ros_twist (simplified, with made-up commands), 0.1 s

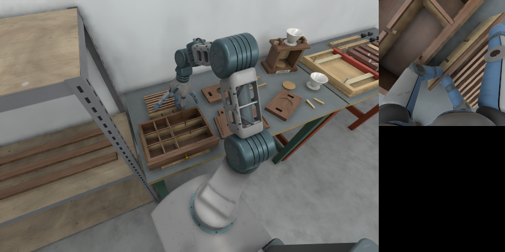R 550 -121 909, 3 19 -98, 99 -15 1, 0, tips 0 -9 156, 112 0 148, 0 8 157, -112 0 148. Base. Head -30 54. Camera 3 126 1548, 51 -29 -81, -50 -86 0

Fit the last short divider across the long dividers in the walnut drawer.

twist: {linear: {x: 0.000, y: 0.000, z: 0.018}, angular: {x: 0.00, y: 0.00, z: 0.00}}
gripper: {position: 0.000}
thumb: {thumb_x: 0.000, thumb_y: 0.000, thumb_z: 0.000}
index: {index_x: -0.017, index_y: 0.000, index_z: 0.012}
middle: {middle_x: 0.000, middle_y: 0.000, middle_z: 0.000}
ring: {ring_x: 0.017, ring_y: 0.000, ring_z: 0.012}
cmd_vel: {linear: {x: 0.000, y: 0.000}, angular: {z: 0.00}}
head: {pan: 0.00, tilt: 0.00}
